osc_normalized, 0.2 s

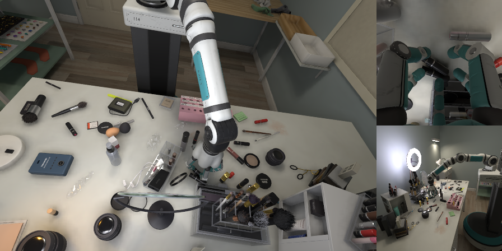R 697 290 48, -3 1 -100, 81 59 -2, 55, tips 0 -36 146, 34 -11 147, 20 29 147, -20 29 146, -34 -11 147. Base. Camera 973 160 661, -60 9 -80, -4 99 14

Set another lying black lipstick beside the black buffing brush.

[0.003, 0.011, -0.115, 0.012, -0.022, -0.051, 0.31, 0.000, 0.000, 0.000, 0.000, 0.000, 0.000, 0.000, 0.000, 0.000, 0.000, 0.000, 0.000, 0.000, 0.000, 0.000, 0.000, 0.000, 0.000]
